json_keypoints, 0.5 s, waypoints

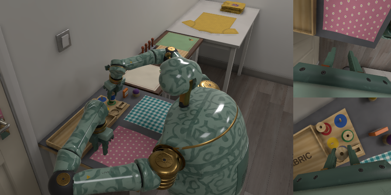R 625 -199 92, 28 -6 -96, -24 -97 -1, 31. L 433 181 132, -1 1 -100, -100 1 1, 36. Base. Camera -88 808 1004, 36 -71 -60, -89 -45 1
{"right": {"points": [591.5, -192.2, 206.9, 630.6, -174.8, 92.0, 618.5, -224.0, 91.5]}, "left": {"points": [433.5, 180.4, 251.7, 405.0, 181.5, 131.9, 460.5, 181.2, 131.5]}, "base": [0.0, 0.0, 0.000]}

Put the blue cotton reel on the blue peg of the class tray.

{"right": {"points": [683.5, -232.5, 204.8, 721.5, -221.7, 91.1, 721.4, -242.0, 90.9]}, "left": {"points": [433.8, 180.6, 251.5, 405.1, 181.7, 131.7, 460.7, 181.4, 131.3]}}
